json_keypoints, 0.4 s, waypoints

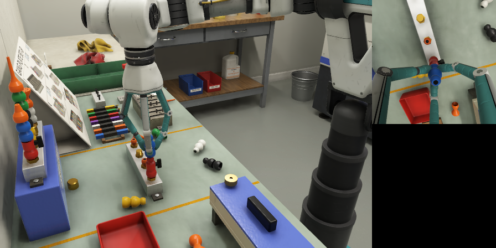R 564 -129 120, -1 2 -100, -60 80 2, 13, tips 0 -11 197, 12 7 198, -11 7 198. Base. Camera 796 452 510, -44 -77 -47, -87 50 -1
{"arm": {"points": [565.7, -131.3, 240.2, 573.9, -142.6, 119.9, 554.1, -116.2, 120.6], "thumb": [0.0, -11.4, 197.2], "index": [11.7, 7.2, 197.9], "middle": [-11.5, 7.2, 198.0]}, "base": [0.0, 0.0, 0.000]}

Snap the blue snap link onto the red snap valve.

{"arm": {"points": [567.2, -133.1, 216.8, 577.8, -148.0, 96.2, 551.5, -112.9, 97.5], "thumb": [0.0, 10.6, 189.3], "index": [-18.3, -11.8, 182.9], "middle": [19.5, -11.8, 182.0]}, "base": [-0.1, 0.0, 0.000]}
